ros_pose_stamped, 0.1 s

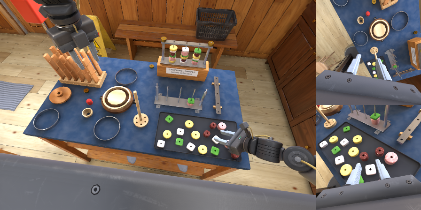R 408 -261 64, 45 54 -71, 77 -64 0, 43. L 466 280 421, 0 0 -100, 78 -62 0, 44. Base. Head 7 58. Camera 118 8 756, 53 6 -85, 12 -99 0
right_pose: {position: {x: 0.4080, y: -0.2610, z: 0.0637}, orientation: {x: -0.838, y: -0.389, z: -0.346, w: 0.163}}
right_gripper: {position: 0.0426}
left_pose: {position: {x: 0.4664, y: 0.2798, z: 0.4209}, orientation: {x: -0.901, y: -0.435, z: 0.000, w: 0.000}}
left_gripper: {position: 0.0443}
base: {forward: 0.0000, left: 0.0000, turn_left: 0.000}
head: {pan: 0.122, tilt: 1.012}

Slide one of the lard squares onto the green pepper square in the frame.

right_pose: {position: {x: 0.4081, y: -0.2610, z: 0.0515}, orientation: {x: -0.840, y: -0.385, z: -0.347, w: 0.162}}
left_pose: {position: {x: 0.4667, y: 0.2800, z: 0.4207}, orientation: {x: -0.901, y: -0.435, z: 0.000, w: 0.000}}
head: {pan: 0.121, tilt: 1.012}
